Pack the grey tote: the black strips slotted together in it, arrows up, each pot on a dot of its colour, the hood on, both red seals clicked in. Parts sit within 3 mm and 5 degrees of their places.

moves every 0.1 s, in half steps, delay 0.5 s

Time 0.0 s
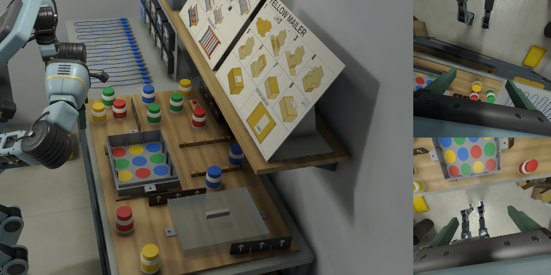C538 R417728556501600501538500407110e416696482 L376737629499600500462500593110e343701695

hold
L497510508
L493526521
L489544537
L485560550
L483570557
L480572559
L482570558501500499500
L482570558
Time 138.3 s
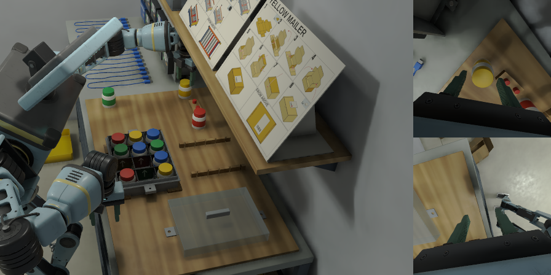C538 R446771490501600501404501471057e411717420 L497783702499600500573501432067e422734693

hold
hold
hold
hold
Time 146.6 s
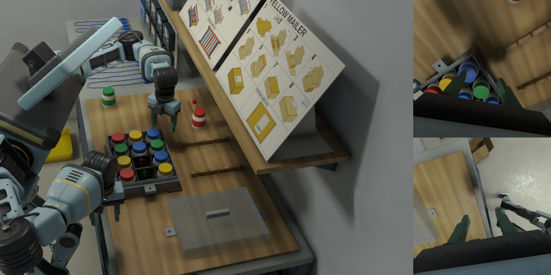C538 R446771490501600501404501471057e411717420 L484773611499600500588501453068e444726675

L564504580e503502497
L555500569
L545500554
L530500535
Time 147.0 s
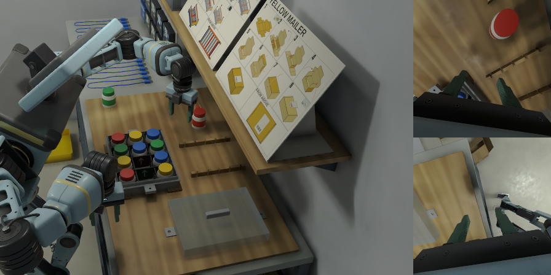C538 R446771490501600501404502471057e411716420 L499773629499600500588501453068e441727678

L517500520
L510500510
hold
L501500501
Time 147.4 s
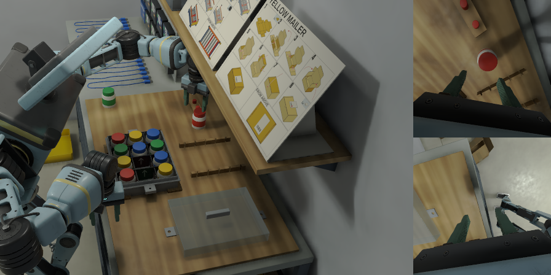C538 R446771490501600501404501471057e411716420 L511774645499600500588500453068e442727677

hold
hold
hold
L500520500
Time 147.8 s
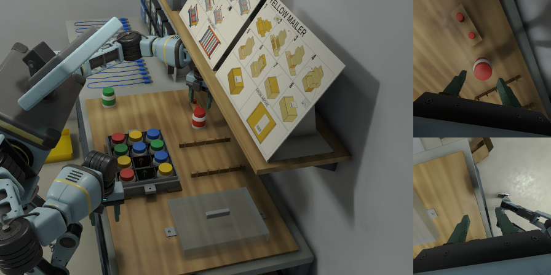C538 R446771490501600501404501471057e411716420 L514774648500600500588500453068e443727676

L500542500
L500546500
L501536499
L500524500
L500514500
L500506500
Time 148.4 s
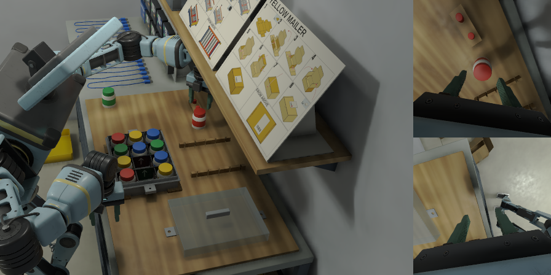C538 R446771490501600501404501471057e411716420 L514777648500600500588500453068e443729676

L500502500
L500500500500498500471
hold
L500500500500500500500
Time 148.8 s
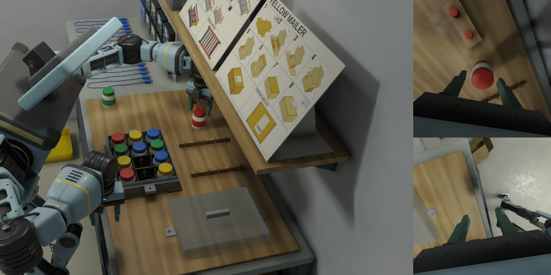C538 R446771490501600501404501471057e411716420 L514784648500600500588500453068e443732677

hold
hold
hold
hold
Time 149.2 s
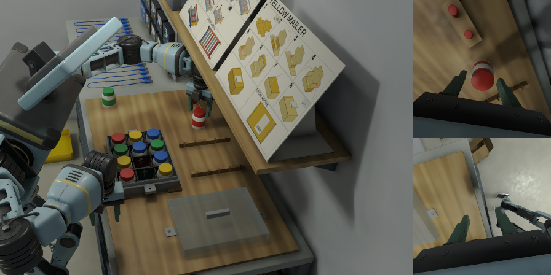C538 R446771490501600501404501471057e411716420 L514784648500600500588500453060e443732677

L500502500500500500490
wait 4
L497478497
L493456490e496474501
L479448468e494470503
L463460444
L453474428
